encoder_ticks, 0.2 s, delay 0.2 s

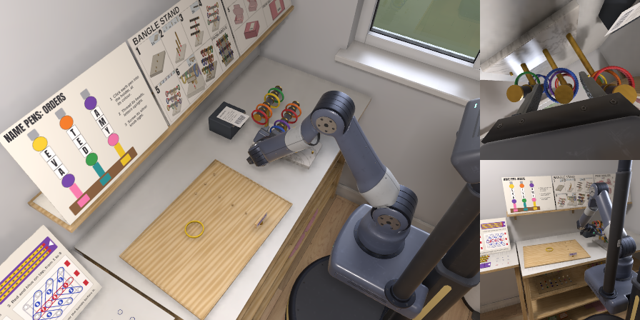R joints -4 46 93 -75 64 -29, 539 -161 935, 18 -86 -48, 96 5 26, 76. Torso joints 488. Base. Camera 90 815 2078, 34 -54 -77, -85 -53 0
2003,2574,3102,1191,2777,1717,76,488,0,0,2048

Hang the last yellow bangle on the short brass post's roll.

1986,2560,3103,1217,2785,1708,76,488,0,0,2048
